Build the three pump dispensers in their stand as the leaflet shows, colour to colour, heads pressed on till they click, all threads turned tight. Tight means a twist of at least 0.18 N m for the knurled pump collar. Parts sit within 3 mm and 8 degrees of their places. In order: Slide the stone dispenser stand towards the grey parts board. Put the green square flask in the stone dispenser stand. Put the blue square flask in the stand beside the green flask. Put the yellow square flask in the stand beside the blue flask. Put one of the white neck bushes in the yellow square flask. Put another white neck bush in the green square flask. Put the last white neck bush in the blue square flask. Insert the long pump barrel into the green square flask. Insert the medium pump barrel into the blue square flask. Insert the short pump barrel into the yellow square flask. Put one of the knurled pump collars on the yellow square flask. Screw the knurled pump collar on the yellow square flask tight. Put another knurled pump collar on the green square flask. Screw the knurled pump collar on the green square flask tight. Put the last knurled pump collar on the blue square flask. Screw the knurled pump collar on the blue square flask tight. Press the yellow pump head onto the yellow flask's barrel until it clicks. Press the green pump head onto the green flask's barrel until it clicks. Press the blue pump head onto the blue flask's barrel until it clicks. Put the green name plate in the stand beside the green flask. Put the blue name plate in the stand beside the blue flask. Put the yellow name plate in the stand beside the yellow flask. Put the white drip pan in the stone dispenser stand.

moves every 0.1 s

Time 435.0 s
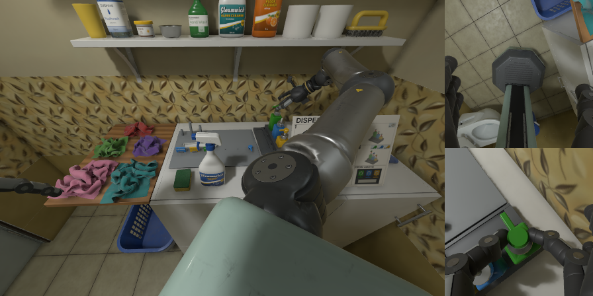C542 R578593435445576534550498587017t500482644i523577645m500516646r477583643e587535339 L402568276500600499550500587126t500576645i523426647m500426647r477426647e414486200 E439542

R500506499
hold
hold
hold
R501500500500500500500
hold
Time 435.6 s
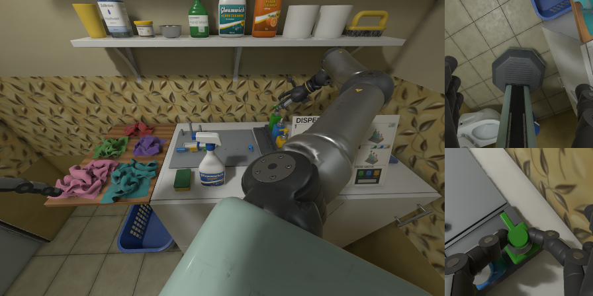C542 R578592435445576534550498587017t500481644i523577645m500516646r477583643e587535340 L402568276500600499550500587126t500576645i523426647m500426647r477426647e414486200 E439542

R500501499
hold
hold
hold
R500499499
hold
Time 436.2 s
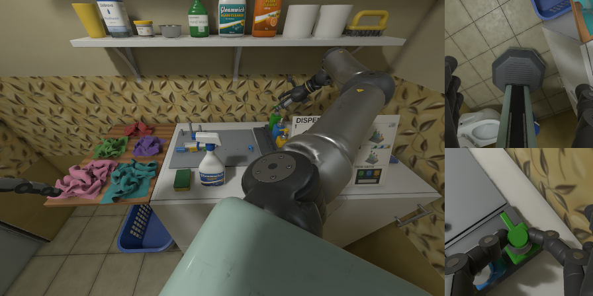C542 R578592435445576534550498587017t500481644i523577645m500516646r477583643e588535339 L402568275500600499550500587126t500576645i523426647m500426647r477426647e414486199 E439542

hold
hold
R500499498
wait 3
Rt500521491m500467482r500499500
Rt500510497m500484494
Rt500499500m500499500r500501500
Rm500501500r500501500
hold
Rt500500499
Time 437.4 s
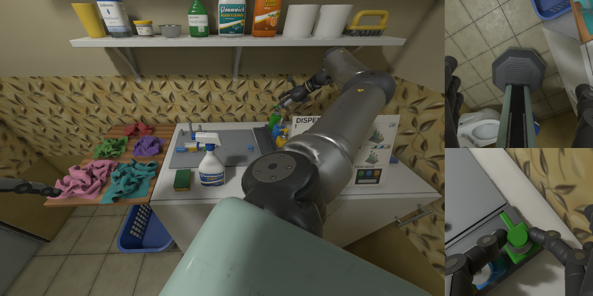C542 R577592435445576534550498587021t500479644i523577645m500518646r477583644e588535339 L402568275500600499550500587126t500576645i523426647m500426647r477426647e413486199 E439542

Rt500499500m500501500
Rt500494500i500505498m500506500r500504498
Rt500491501i500515492m500509500r500510493
Ri500517491r500514491
Rt500496500i500515490m500504500r500512491
Rt500499500i500511492r500510492
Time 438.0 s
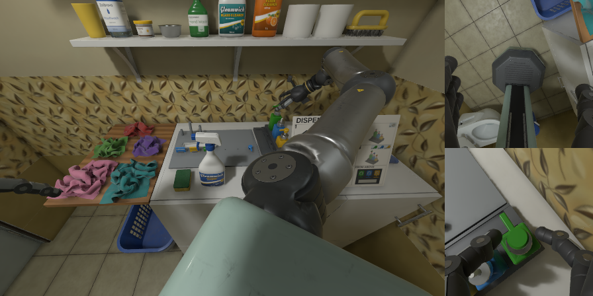C542 R577592435445576534550498587037t500471645i523595636m500526646r477595635e588535339 L402568275500600499550500587126t500576645i523426647m500426647r477426647e413486199 E439542

Ri500504496r500507494
R500493498i500507494
R500486497500501500500i500504496
R498480492499506502500i500503497
R494476485499511505500e526504469
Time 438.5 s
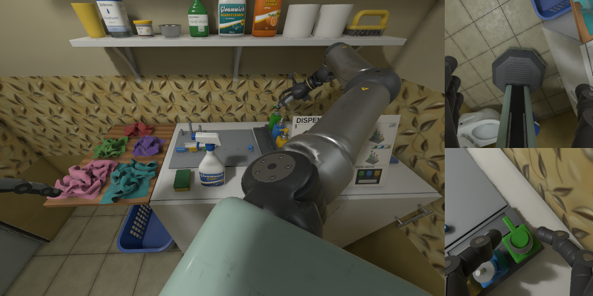C542 R577588434445576535553499585038t500471644i523601630m500527646r477602630e590534336 L402568275500600499550501587126t500576645i523426647m500426647r477426647e414486199 E439542

R493473478499515507500i500501499e533512458
R492473474499517507500e531520457
R488479473500509502500
R483487472501498495500
R483495476501490491500
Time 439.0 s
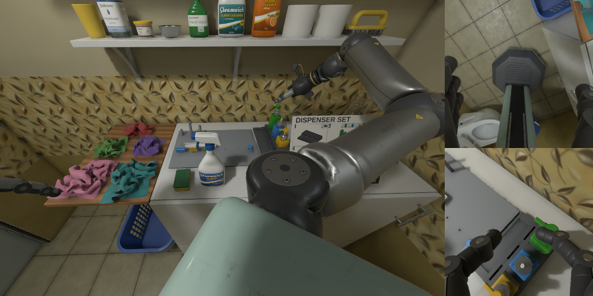C542 R571576422449574545567501574038t500471644i523602629m500527646r477602630e603539317 L402568275500600499550500587126t500576645i523426647m500426647r477426647e413486200 E439542

R486501481500487490500
R489503485501485489500e495479501
R489504485501484489500e494474499
R489504484501484489500
R489503484501485489500
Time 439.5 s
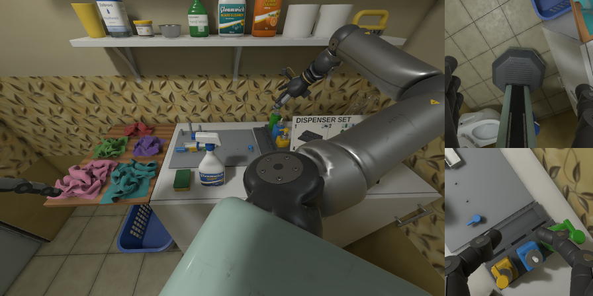C542 R564579413455583533543488589038t500471644i523602629m500527646r477602630e601529315 L402568275500600499550501587126t500576645i523426647m500426647r477426647e413486199 E439542

R489503485500485490500
R489504485500484491500
R489504485499483492500
R490504485499483492500e490482505
R489504485499483493500e488476503
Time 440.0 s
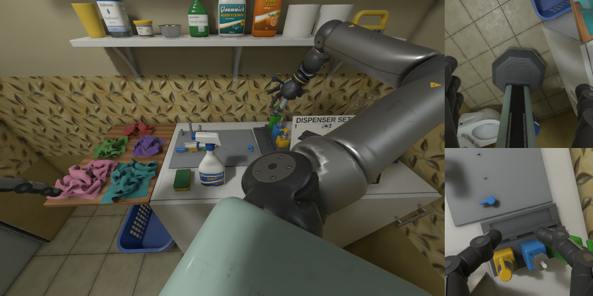C542 R558581405462591519512484598038t500471644i523602629m500527646r477602630e597521316 L402568275500600499550501587126t500576645i523426647m500426647r477426647e413486199 E439542

R488504484499483493500e487477504
R489504484498483494500
R490504485498483494500
R489505486498482494500
R489507487498482494500
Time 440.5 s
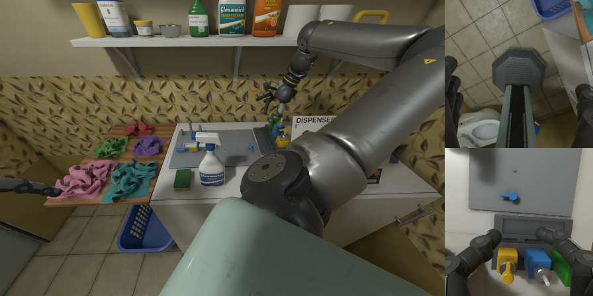C542 R552584397470595505477488596038t500471644i523602629m500527646r477602630e591511319 L402568275500600499550501587126t500576645i523426647m500426647r477426647e414486199 E439542

R488512490498482496500
R488517493498482497500
R489523497497482499500
R488528501496482500500
R488533504496483501500
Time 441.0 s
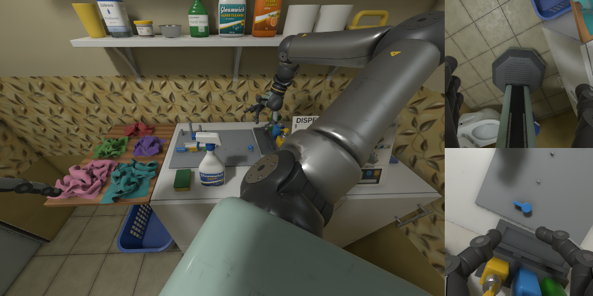C542 R546594394475596492447493585038t500471644i523602629m500527646r477602630e584511330 L402568275500600499550500587126t500576645i523426647m500426647r477426647e414486200 E439542

R488536505496483502500
R488538505496482503500
R489538505496483503500
R492534504498488501500
R496528501499494501500
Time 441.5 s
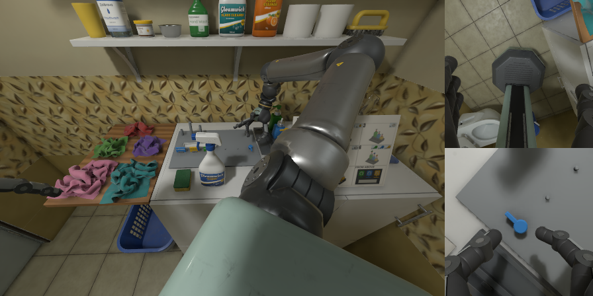C542 R539616397477594475422497563038t500471644i523602629m500527646r477602630e574520345 L402568275500600499550501587126t500576645i523426647m500426647r477426647e414486199 E439542

R499517499
R500506498501500500500
hold
hold
hold
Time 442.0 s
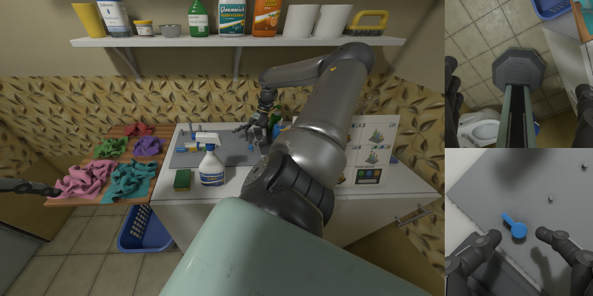C542 R539621398477594475421497561038t500471644i523602629m500527646r477602630e574523347 L402568275500600499550500587126t500576645i523426647m500426647r477426647e414486199 E439542

hold
R501498499
R502498499
hold
hold
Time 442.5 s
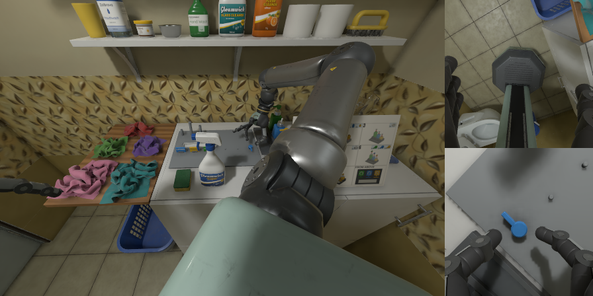C542 R539621398477594475421497562038t500471644i523602629m500527646r477602630e574523347 L402568275500600499550500587126t500576645i523426647m500426647r477426647e414486199 E439542

R500506499
R500513500
R499516500
R500515499
R500513499
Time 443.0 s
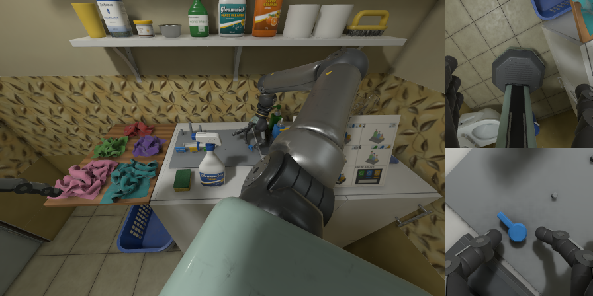C542 R539628398477594475421497561038t500471644i523602629m500527646r477602630e574526348 L402568275500600499550500587126t500576645i523426647m500426647r477426647e414486199 E439542

R500511498
R500507498
R500502499500500500500
hold
hold
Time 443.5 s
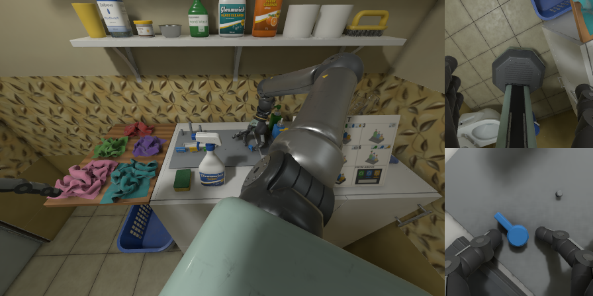C542 R539631398477594474421497562038t500471644i523602629m500527646r477602630e573528349 L402568275500600499550500587126t500576645i523426647m500426647r477426647e414486199 E439542

Rt500501500m500499500
R501499498t500504500m500496500
hold
Rt500504500m500496500
Rt500504500m500496500
Rt500504500m500496500
Rt500504500m500496500
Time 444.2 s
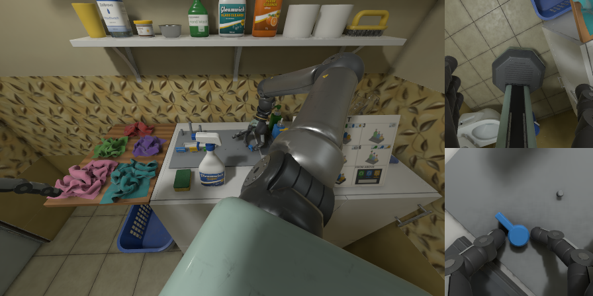C542 R539631398477594474421497561027t500476645i523602629m500521646r477602630e573528349 L402568275500600499550500587126t500576645i523426647m500426647r477426647e414486199 E439542

Rt500504500m500496500
R500499499t500504500m500496500
Rt500504500m500496500
Rt500501500m500498500
Rt500506498i500497503m500491496r500497502
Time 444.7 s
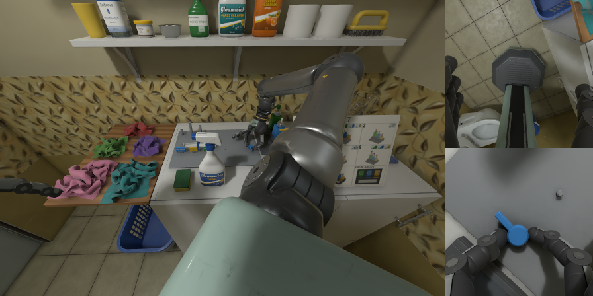C542 R539631398477594474421497561021t500479645i523602629m500517647r477602630e573528349 L402568275500600499550500587126t500576645i523426647m500426647r477426647e414486199 E439542

Rt500510496i500494505m500483493r500494505
Rt500512495i500494505m500482492r500494505
R500497498t500513496i500494505m500482493r500494505
R500488499t500510497i500494505m500485495r500494505
R500477499500501500500t500506498i500493505m500491497r500493504
